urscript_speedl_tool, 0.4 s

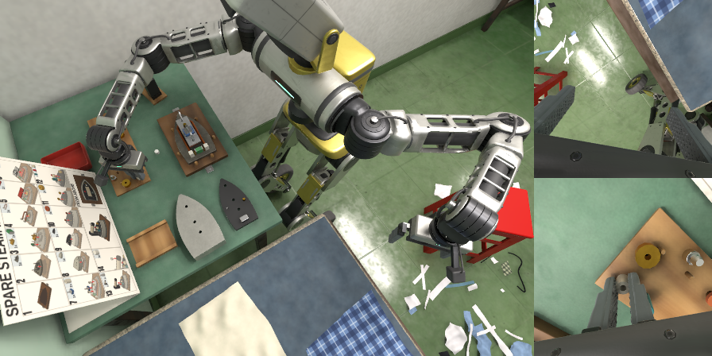R -415 838 410, 1 100 0, -99 1 11, 14. L 347 716 162, 0 100 0, -95 0 30, 110. Base. Camera 863, -1 90 43, 100 1 0

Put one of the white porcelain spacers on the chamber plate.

speedl(in_tool([-0.005, -0.006, -0.074, 0.00, 0.00, -0.02]), a=5) # right
rq_move(254) # right
speedl(in_tool([0.000, 0.000, 0.000, 0.00, 0.00, 0.00]), a=5) # left
rq_move(0) # left
set_base([0.000, 0.000, 0.000])
